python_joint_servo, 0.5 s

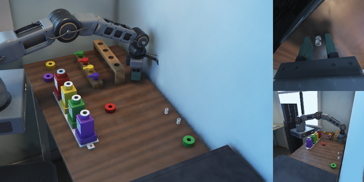R joints -18 70 48 0 62 33, 652 186 785, 0 -1 -100, -26 -96 1, 32. Torso joints 458. Base. Camera 338 -1093 1728, 19 76 -62, 98 -21 5
arm.servo_j([-0.306, 1.223, 0.838, -0.007, 1.082, 0.576])
arm.gripper.move(0.032)
torso.move(0.458)
base.move(0.000, 0.000, 0.000)

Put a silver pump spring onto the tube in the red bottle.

arm.servo_j([-0.306, 1.223, 0.837, -0.007, 1.082, 0.576])
arm.gripper.move(0.009)
